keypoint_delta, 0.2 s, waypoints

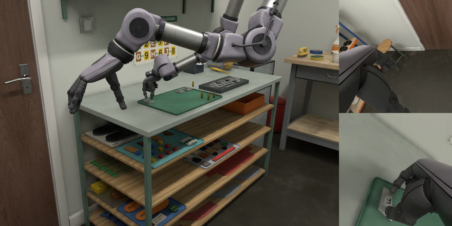R -104 498 1588, 0 100 0, -58 0 82, 14, tips 15 26 124, 22 67 125, 5 44 74, -11 40 66, -27 38 59. L -174 256 733, 0 100 0, 100 0 7, 96, tips 15 12 123, 26 -105 124, 5 -106 125, -16 -106 122, -40 -102 103. Base. Camera 1389, 0 35 94, 100 -1 0

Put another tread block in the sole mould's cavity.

R501512500495500504501500496t500500500i500500500m500500500r500500499l500500500 L500500500t500500500 B500500500
